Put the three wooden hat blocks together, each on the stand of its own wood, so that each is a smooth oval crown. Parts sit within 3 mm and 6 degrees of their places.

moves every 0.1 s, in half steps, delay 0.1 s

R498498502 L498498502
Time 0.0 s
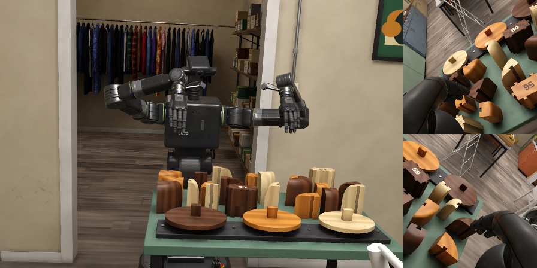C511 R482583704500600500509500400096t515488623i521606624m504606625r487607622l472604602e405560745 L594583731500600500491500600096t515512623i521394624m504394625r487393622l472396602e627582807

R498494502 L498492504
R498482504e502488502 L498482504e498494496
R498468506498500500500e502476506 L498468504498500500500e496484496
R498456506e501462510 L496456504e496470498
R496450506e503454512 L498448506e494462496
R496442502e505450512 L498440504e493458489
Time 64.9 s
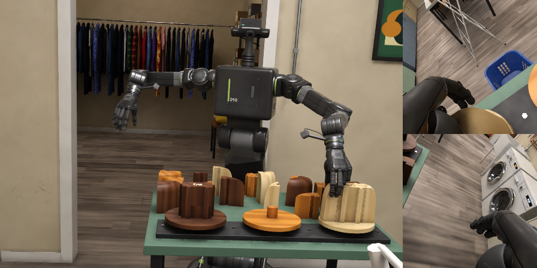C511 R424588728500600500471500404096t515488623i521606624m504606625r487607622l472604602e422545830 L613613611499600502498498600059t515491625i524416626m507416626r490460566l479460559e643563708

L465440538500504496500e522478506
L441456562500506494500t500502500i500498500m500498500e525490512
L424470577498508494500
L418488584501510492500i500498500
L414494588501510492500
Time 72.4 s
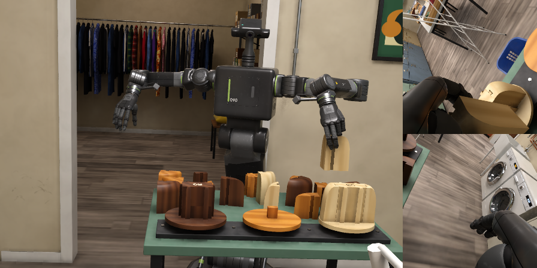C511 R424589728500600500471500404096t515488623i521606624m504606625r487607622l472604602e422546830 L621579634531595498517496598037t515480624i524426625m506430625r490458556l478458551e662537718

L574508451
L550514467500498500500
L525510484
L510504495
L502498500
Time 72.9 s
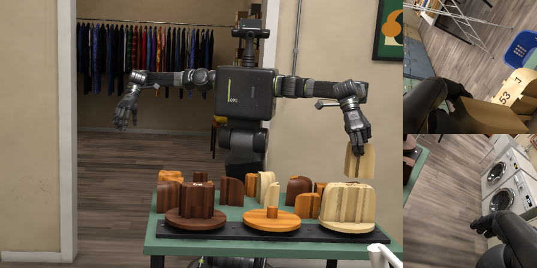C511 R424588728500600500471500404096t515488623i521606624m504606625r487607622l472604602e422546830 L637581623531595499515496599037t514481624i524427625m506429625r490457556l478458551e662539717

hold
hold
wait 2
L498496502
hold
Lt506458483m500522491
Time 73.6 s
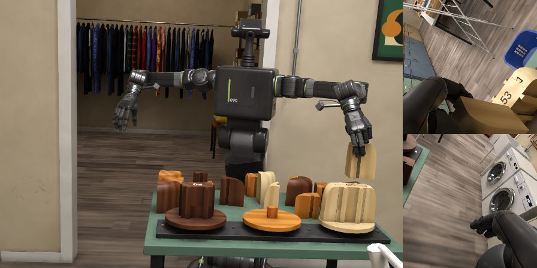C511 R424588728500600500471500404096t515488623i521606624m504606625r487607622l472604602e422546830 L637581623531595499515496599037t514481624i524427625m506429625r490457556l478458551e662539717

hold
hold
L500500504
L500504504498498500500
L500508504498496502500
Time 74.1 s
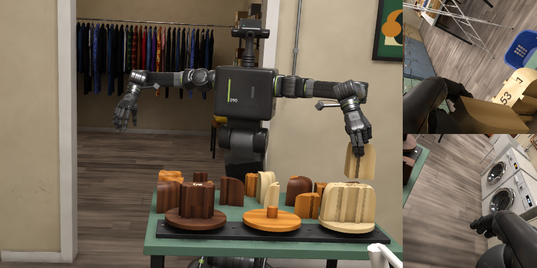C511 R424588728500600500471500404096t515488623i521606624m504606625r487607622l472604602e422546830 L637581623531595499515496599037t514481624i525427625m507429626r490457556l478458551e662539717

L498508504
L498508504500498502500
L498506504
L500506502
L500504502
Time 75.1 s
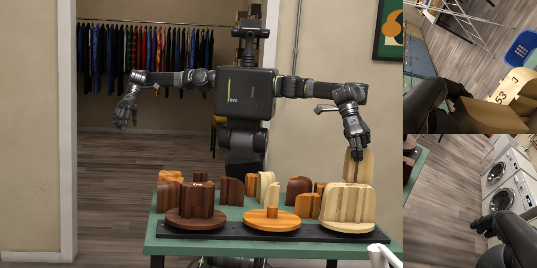C511 R424588728500600500471500404096t515488623i521606624m504606625r487607622l472604602e422546830 L636585624530595499513497599038t514481624i525427625m507429625r490457556l478458551e662541717

L502498500
hold
hold
hold
hold
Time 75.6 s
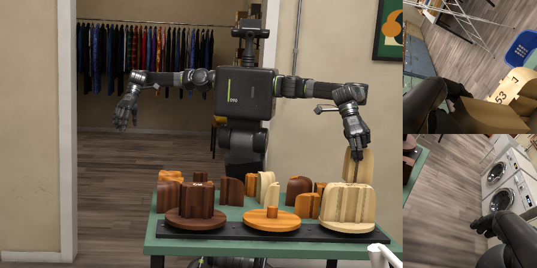C511 R424588728500600500471500404096t515488623i521606624m504606625r487607622l472604602e422546830 L636585623530595499513497599038t515481624i524427625m507430625r490457556l478458551e662541717

hold
L502496500t507457483
L502492500498500498500
L502490500498502496500
L502492502
L500498502
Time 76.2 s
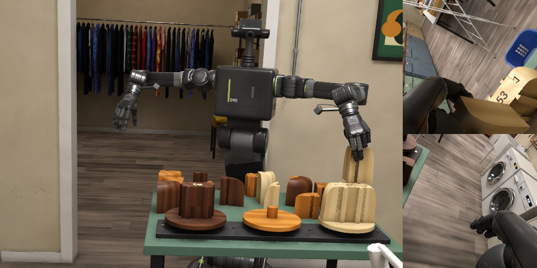C511 R424588728500600500471500404096t515488623i521606624m504606625r487607622l472604602e422546830 L636585623531595498513497599038t517481624i524427625m507430625r490457556l478458551e662540717

L500502504
L500504502
L500502502t503457483
L500506502
L500510502
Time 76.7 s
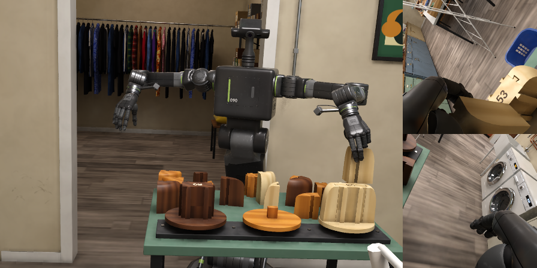C511 R424588728500600500471500404096t515488623i521606624m504606625r487607622l472604602e422546830 L637585623531595498514498599038t518481624i524427625m507431625r490457556l478458551e662541718

L500498500
L500496500
hold
hold
hold
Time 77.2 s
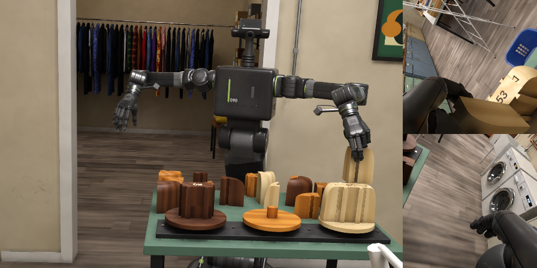C511 R424588728500600500471500404096t515488623i521606624m504606625r487607622l472604602e422546830 L636585623531595498514498599038t517481624i524427625m507430625r490457556l478458551e662541717

hold
Lt502457483m498520492
L500500502
L500504502
L500506502500502498500
L502508502502506496500
L502512502504508496500
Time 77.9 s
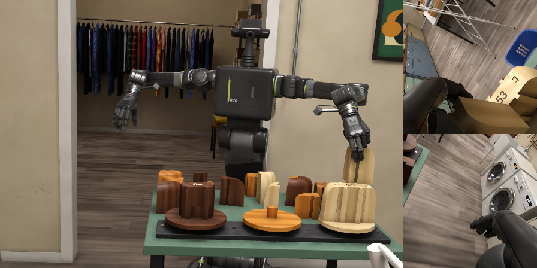C511 R424588728500600500471500404096t515488623i521606624m504606625r487607622l472604602e422546830 L636586623531595498514498599037t515481624i524427625m506430625r490457556l478458551e662541718

L500498500500498500500
hold
hold
hold
hold
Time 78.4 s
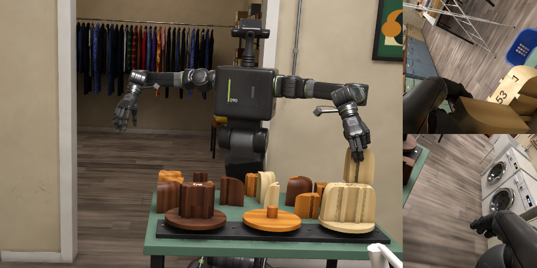C511 R424588728500600500471500404096t515488623i521606624m504606625r487607622l472604602e422546830 L636586623532595498514498599037t515481624i524427625m506430626r490457556l478458551e662541717

hold
hold
L500492502500502500500
L500486502
L500484502502502502500
L500490502
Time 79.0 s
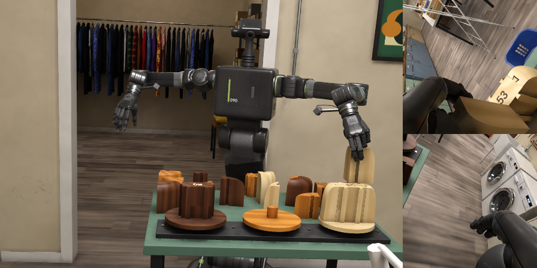C511 R424588728500600500471500404096t515488623i521606624m504606625r487607622l472604602e422546830 L636585623532595497515498599037t515481624i524427625m506430626r490457556l478458551e662541717

L500496502
L502502502
L502504502
L502504502
L500504502
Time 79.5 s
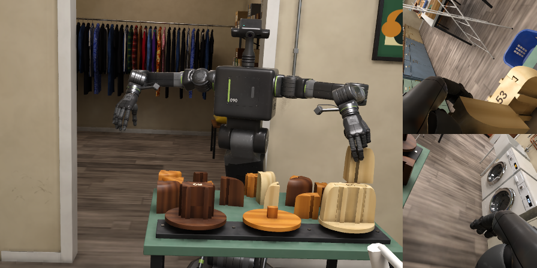C511 R424588728500600500471500404096t515488623i521606624m504606625r487607622l472604602e422546830 L636585623531595498516497599037t515481624i524427625m506430626r490457556l478458551e662541717

L500506502
L500508502
L500508502
hold
hold
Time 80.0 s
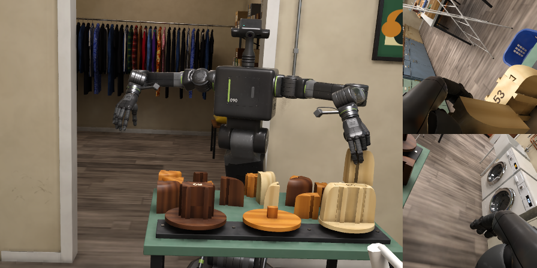C511 R424588728500600500471500404096t515488623i521606624m504606625r487607622l472604602e422546830 L636588623532595498516497599037t515481624i524427625m506430626r490457556l478458551e662542717

hold
L500510502498500500500
L500526502496502500500
L502546504496500500500
L502554504496500500500
L500556504
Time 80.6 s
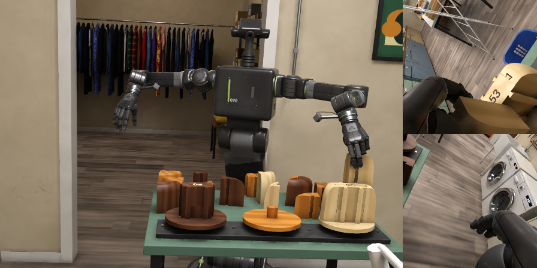C511 R424588728500600500471500404096t515488623i521606624m504606625r487607622l472604602e422546830 L636593623532595496516499599037t515481624i524427625m506430626r490457556l478458551e663544718

L500548504t503467490i497518495m500516494
L500534504t501488498i499506499m500506498
L500522502t500501500i500499500m500499500
Lt500501500i501499500
L498500502t500501500i501498500m500498500
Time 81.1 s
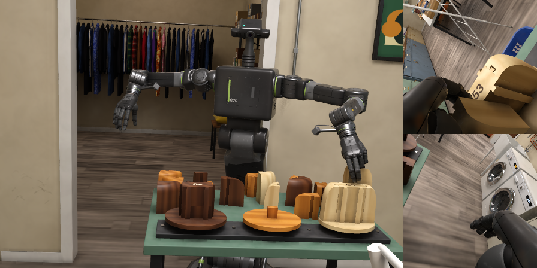C511 R424588728500600500471500404096t515488623i521606624m504606625r487607622l472604602e422546830 L637604624532595495516500599040t515483625i523426625m506429626r490457556l478458551e663547718

Lt500501500i500498500m500498500
Lt500505499i500495500m500494499r500501501l500501501
Lt500509499i500488500m500489499r500500503
Lt500507500i500490500r500502506l501502505
Lt500503500i500495500m500494500r500501504l501501504
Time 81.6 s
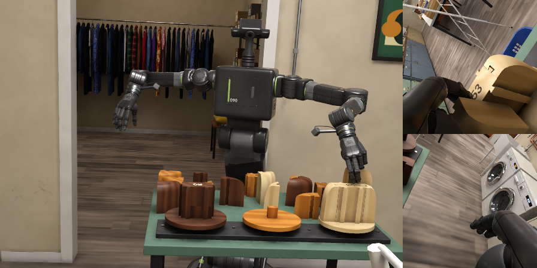C511 R424588728500600500471500404096t515488623i521606624m504606625r487607622l472604602e422546830 L636604624532595495516500599048t515486624i524422625m506424625r490457557l478459551e663548718

Li500502500r500503504
L502474502t500498500r500502504l500501505
L500432502e506474504
L502412506e508466505
L503432514r500499501
